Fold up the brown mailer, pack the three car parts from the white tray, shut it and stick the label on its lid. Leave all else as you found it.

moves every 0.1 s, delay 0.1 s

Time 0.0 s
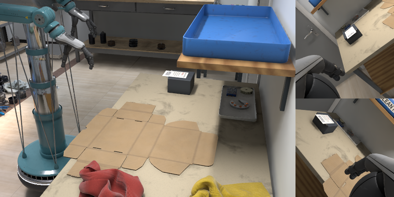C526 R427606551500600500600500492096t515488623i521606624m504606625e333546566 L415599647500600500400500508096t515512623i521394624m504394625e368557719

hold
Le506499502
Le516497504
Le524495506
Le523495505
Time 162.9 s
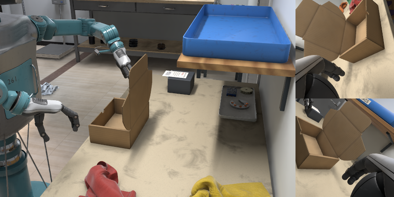C526 R434622448523597510590475536071t515504625i521589626m504590625e337581402 L478630571532595504460510591096t515511623i521395624m504395625e418590654

hold
hold
R500501500 L499500500
L498499500
L498499500
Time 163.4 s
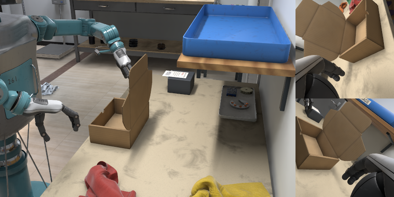C526 R434622448523597510590475536071t515504625i521589626m504590625e337581402 L478630571532595503460510591096t515511623i521395624m504395625e418590654

hold
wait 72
B500501499
B500505495
B501513488
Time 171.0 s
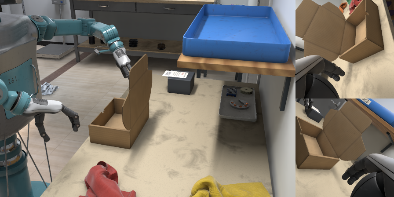C526 R434622448523597509590475536071t515504625i521589626m504590625e337581402 L478630571532595503460510591096t515511623i521395624m504395625e418590654

B501523480
B502532472
B503539465
B504546458
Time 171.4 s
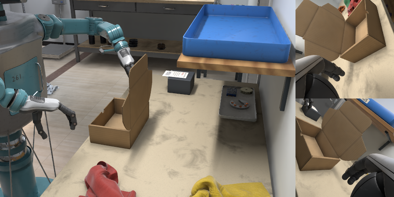C526 R431622452523597508592475530071t515504625i521589626m504590625e332581411 L483630572532595501467510594096t515511623i521395624m504395625e427590658

B504552453
B505557448
B505561444
B506565441
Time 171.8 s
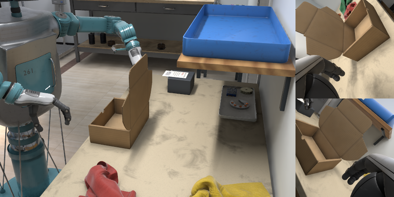C526 R425622461524597504596475515071t515504625i521589626m504590625e322581434 L494630571532595496481510598096t515511623i521395624m504395625e451590664

B506568439
B507569438
B507568438
B507567439
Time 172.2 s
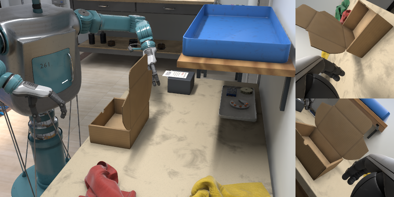C526 R419622474525597500597475497071t515504625i521589626m504590625e313581466 L508630569531595490500510599096t515511623i521395624m504395625e482590669

B506565441
B505563443
B505558447
B505553452
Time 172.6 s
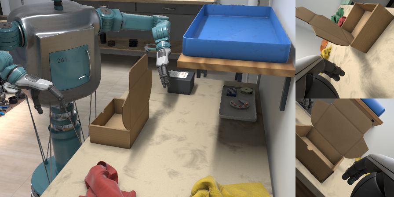C526 R416622487524597495595475480071t515504625i521589626m504590625e310581499 L521630564529595485518510598096t515511623i521395624m504395625e514590667

B504547457
B503540463
B502533470
B501525478
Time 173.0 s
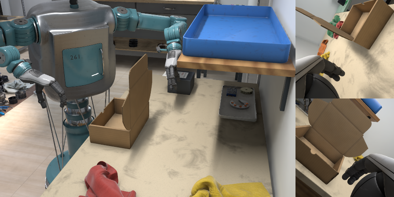C526 R416622495523597492592475468071t515504625i521589626m504590625e312581522 L529630560526595481530510595096t515511623i521395624m504395625e536590662

B501516486
R499500500 B500507493
hold
hold
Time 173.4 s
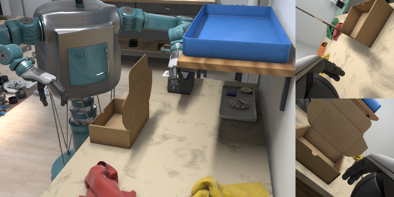C526 R416622498523597491590476465071t515504625i521589626m504590625e314581531 L532630558526595480533510594096t515511623i521395624m504395625e544590659

hold
hold
hold
hold
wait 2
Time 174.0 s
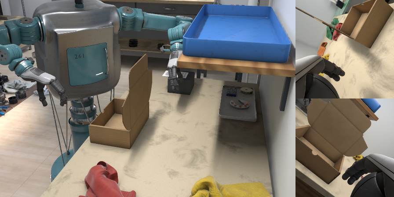C526 R415622498523597491590475465071t515504625i521589626m504590625e313581531 L531630558526595480533510594096t515511623i521395624m504395625e544590659

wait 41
L510503500
L522506500500499499500
L534510500499497499500
L541512500499497498500
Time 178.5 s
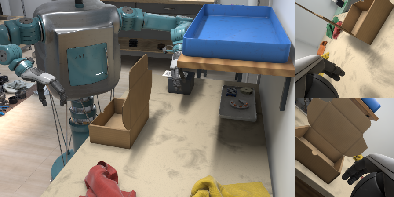C526 R415622498523597491590475465071t515504625i521589626m504590625e313581531 L536631558526595481533510594096t515511623i521395624m504395625e544590660

L544512503499498498500
L544510506499498498500
L544508511499498497500
L542507516499498497500
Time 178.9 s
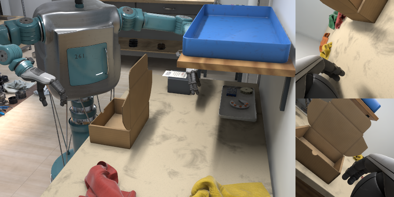C526 R416622498523597491590475465071t515504625i521589626m504590625e313581531 L554636559529594480530511595096t515511623i521395624m504395625e544590662

L541506521498499497500
L540504523498499497500
L540504525498499497500
L540503525498500497500
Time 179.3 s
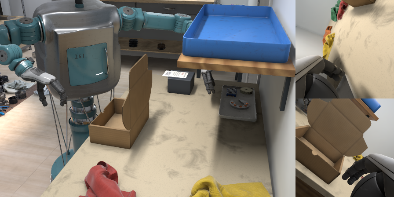C526 R416622498523597491590475465071t515504625i521589626m504590625e313581531 L571638568533592479528512595096t515511623i521395624m504395625e543589668

L540504526498500497500
L539504525498500497500
L532503521
L524502515499500498500
